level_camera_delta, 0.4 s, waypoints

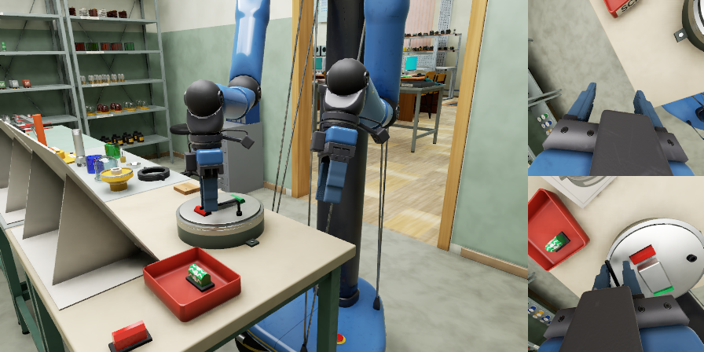R -124 303 735, -1 100 -10, -33 9 94, 25. L 114 252 641, -19 92 -33, -5 33 94, 70. Base. Camera 399, -1 31 95, 100 2 0

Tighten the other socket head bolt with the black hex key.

R500503493499477500497 L498499503500500500500 B500499498
